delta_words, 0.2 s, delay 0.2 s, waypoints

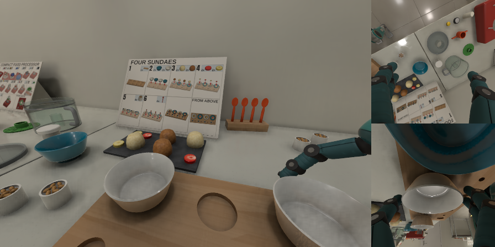R 166 155 103, -50 86 1, -1 1 -100, 112, tips 0 -65 145, 12 64 147, -12 63 147. L -435 -128 194, -9 97 24, -69 -24 69, 126, tips 0 75 145, 12 -74 147, -12 -74 147. Base. Head 16 22. Camera 221, 0 37 93, 100 0 0

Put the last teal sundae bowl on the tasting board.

R up 11 tipright 1 open 1t500500500i500500500m500500500 L right 16 down 34 away 15 cw 1 close 2t500495500i500505500m500505500 B500500500
